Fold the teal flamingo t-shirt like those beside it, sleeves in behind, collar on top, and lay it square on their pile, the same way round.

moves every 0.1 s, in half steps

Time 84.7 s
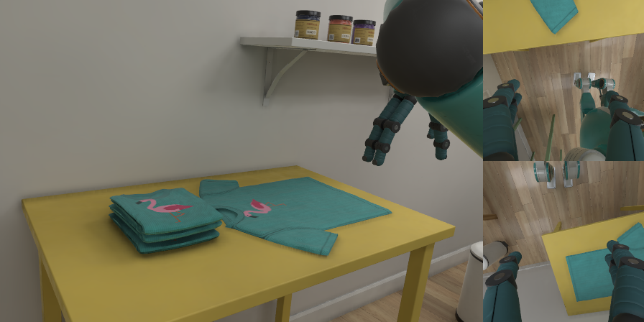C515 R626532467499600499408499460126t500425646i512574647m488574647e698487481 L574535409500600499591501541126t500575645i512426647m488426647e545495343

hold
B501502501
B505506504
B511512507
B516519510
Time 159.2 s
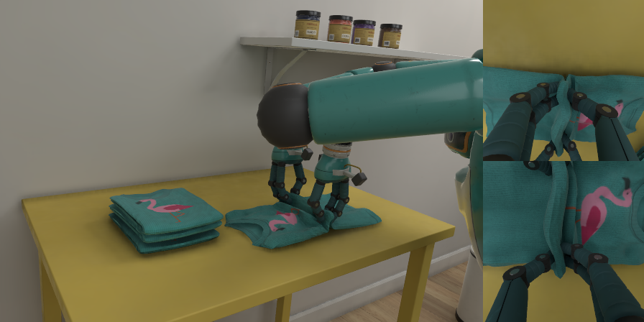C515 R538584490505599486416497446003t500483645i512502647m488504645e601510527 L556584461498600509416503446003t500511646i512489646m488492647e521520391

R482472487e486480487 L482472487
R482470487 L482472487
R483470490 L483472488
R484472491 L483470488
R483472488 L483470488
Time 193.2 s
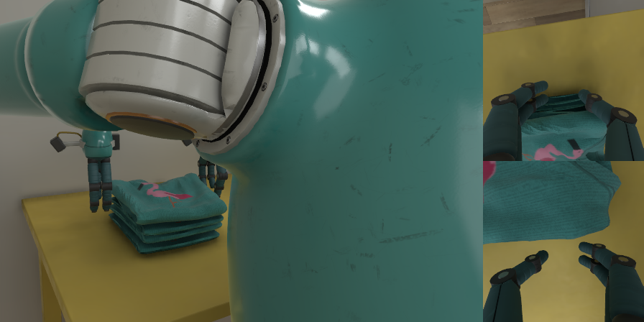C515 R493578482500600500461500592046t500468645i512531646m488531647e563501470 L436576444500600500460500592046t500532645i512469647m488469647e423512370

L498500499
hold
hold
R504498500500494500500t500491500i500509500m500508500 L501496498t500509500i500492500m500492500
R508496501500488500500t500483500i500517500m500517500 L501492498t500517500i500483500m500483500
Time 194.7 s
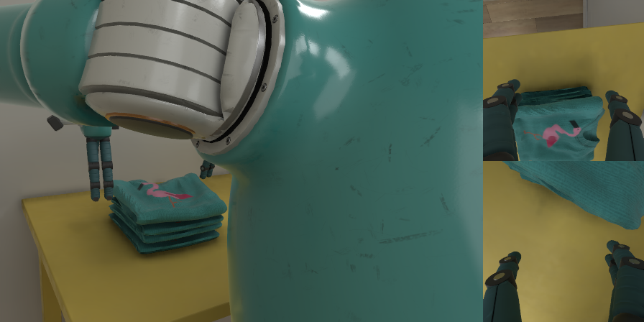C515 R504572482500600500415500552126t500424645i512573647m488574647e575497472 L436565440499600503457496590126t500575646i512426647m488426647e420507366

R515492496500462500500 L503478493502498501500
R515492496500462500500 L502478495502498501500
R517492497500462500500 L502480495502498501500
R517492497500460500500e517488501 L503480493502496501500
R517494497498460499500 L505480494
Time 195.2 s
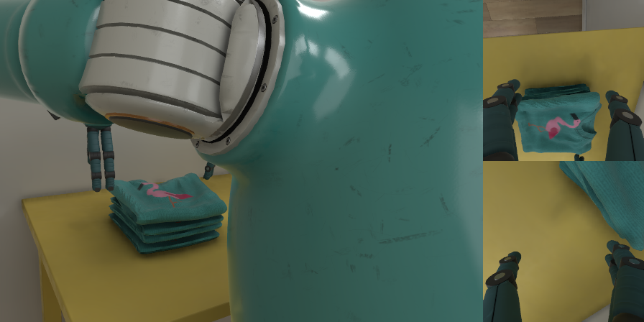C515 R508570481499600500402499519126t500424645i512573647m488574647e579495472 L437559439498600505455494589126t500575645i512426647m488426647e418504364

R515492496498460499500 L505478494502498501500e496482494
R515492496500460500500 L505480494502498501500
R516492494500460500500 L506480492501498503500
R516494494501462498500 L506480492499496502500
R516494494500462500500 L508480492502496501500
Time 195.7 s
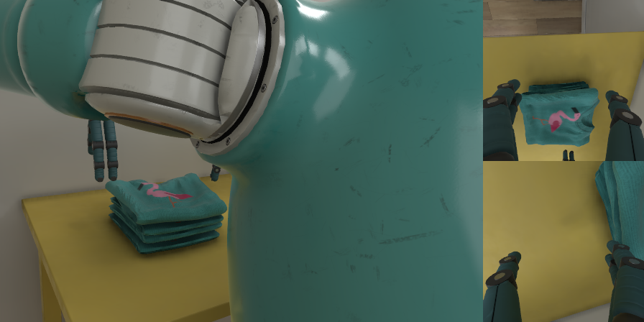C515 R512568480500600500402500482126t500424645i512573647m488574647e583494472 L439553437496600506452493588126t500575645i512426647m488426647e417500363

R516494494500460500500 L508482492
R516494494500460500500 L508480492502498501500
R514492493500460500500 L510480493
R514494493500460500500e512488499 L511480494502498501500
R514494493500462500500e512490499 L511480494502498501500
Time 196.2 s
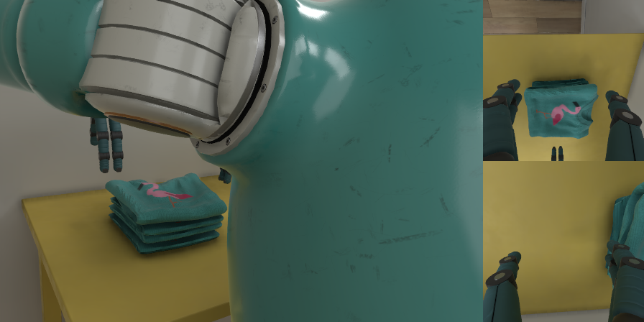C515 R516567478500600500413500450126t500424645i512573647m488574647e588493472 L441549435495600508451491587126t500575645i512426647m488426647e417498361

R515494491500462500500 L510480493502496501500
R515494491498460499500 L512482492
R515494491500460500500 L512482492500498500500
R513496490500460500500 L512482492502498501500
R513496490500460500500 L512482492502496501500
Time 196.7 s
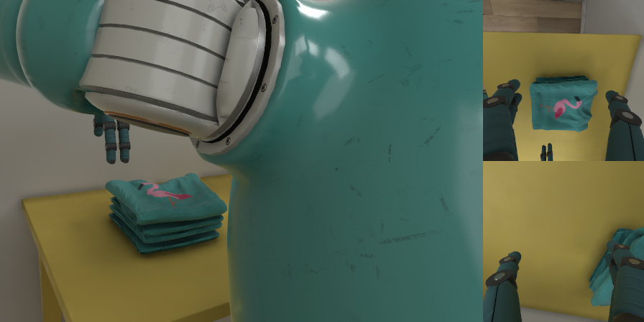C515 R520565475500600500440500420126t500424645i512573647m488574647e592492472 L444543433494599509449489585126t500575645i512426647m488426647e417495361

R513496490500462500500 L514482493
R513496490500460500500 L516482494502498501500
R512496488500460500500 L517482492502498501500
R512496488501460498500e510490498 L515482491502498501500
R512496488501460498500 L515482491502498501500
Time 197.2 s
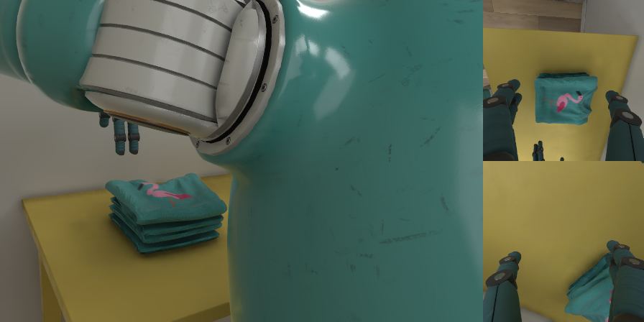C515 R523564472500600501473501404126t500424645i512573647m488574647e595491472 L448538431493599511447487584126t500575645i512426647m488426647e417493360

R509496489500462500500 L514482493502498501500
R509498489498466499500 L514484493500496500500
R509498491500470500500 L513486495
R506500492500478500500 L511490496
R504500495500484500500 L508494497502500501500
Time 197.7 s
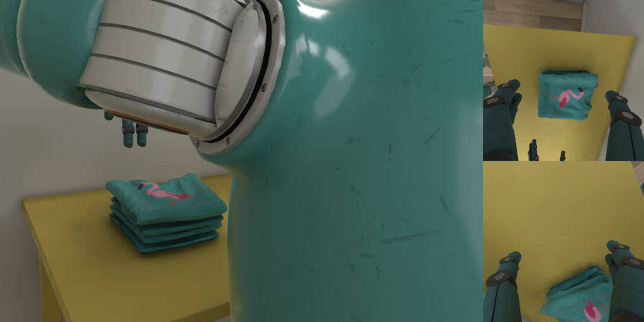C515 R525563470500600500500500400126t500424645i512573647m488574647e598491471 L452535429493599511445487583126t500575645i512426647m488426647e417491361

hold
R500500500500498500500
hold
R500500500
hold
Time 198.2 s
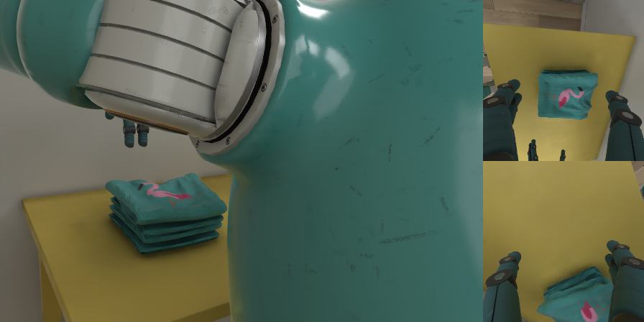C515 R525563470500600500503500400126t500424645i512573647m488574647e598491471 L452535429492599512445486582126t500575645i512426647m488426647e417491361

hold
hold
hold
hold
hold
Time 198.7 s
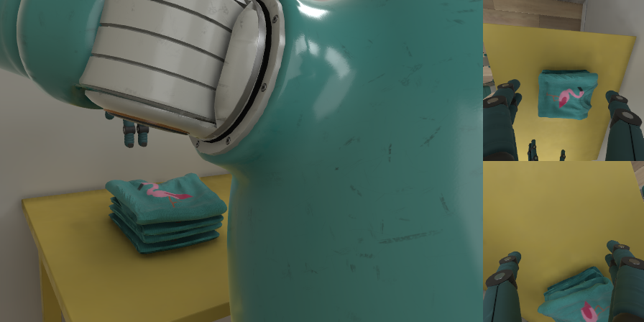C515 R525563470500600500503500400126t500424645i512573647m488574647e598491471 L452535429493599512445486582126t500575645i512426647m488426647e417491361

hold
hold
hold
hold
hold
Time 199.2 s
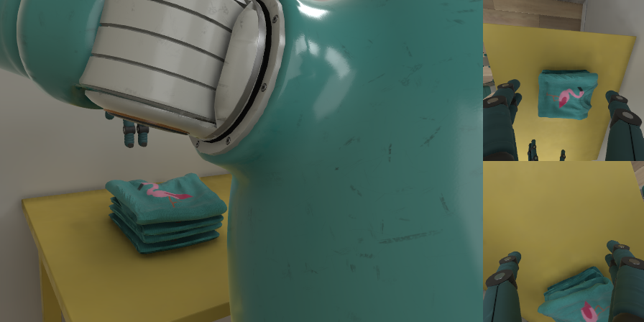C515 R525563470500600500502500400126t500424645i512573647m488574647e598491471 L452535429493599512445486582126t500575645i512426647m488426647e417491361

done
